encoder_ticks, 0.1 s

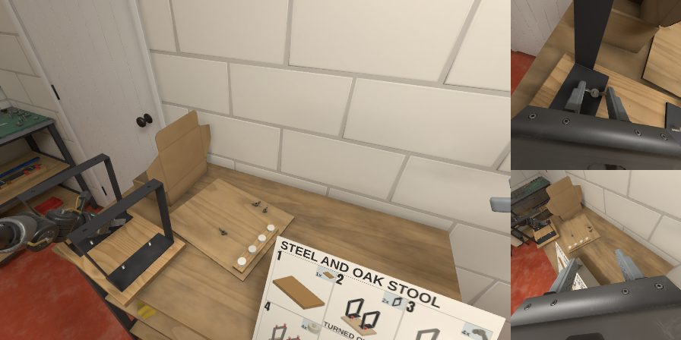R joints 134 81 -108 130 -49 12 -73, 481 -319 471, 58 58 -57, 71 -70 0, 70. L joints 67 58 -121 53 9 13 -79, 636 613 49, 73 -12 -68, -16 -99 1, 38. Torso joints 868. Base. Camera 136 15 728, 78 14 -60, 18 -98 0
3572,2965,817,3524,1492,2183,1222,70,2807,2708,668,2651,2155,2199,1154,38,868,0,0,2048

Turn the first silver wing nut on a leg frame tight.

3572,2964,817,3525,1491,2183,1222,70,2805,2707,667,2645,2160,2212,1149,52,868,0,0,2048
